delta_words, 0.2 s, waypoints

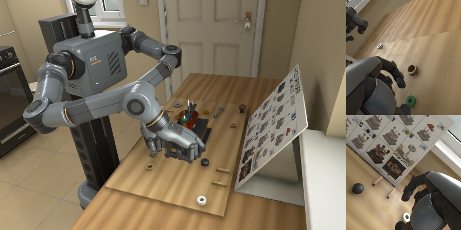R 0 490 561, 0 100 2, 97 0 -23, 22, tips 18 20 108, 26 73 109, 6 44 74, -13 40 66. L -112 579 711, 0 100 0, -48 0 88, 16, tips 18 -24 107, 26 -69 109, 6 -44 75, -13 -40 67. Base. Camera 610, -3 52 85, 100 7 0

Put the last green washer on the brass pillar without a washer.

R left 2 down 8 near 41 tipnear 1 ccw 1 open 1t500500500i500500500m500500500r500500500 L right 0 tipaway 0 close 1t500500500i500500500m500499500r500500501 B500500500
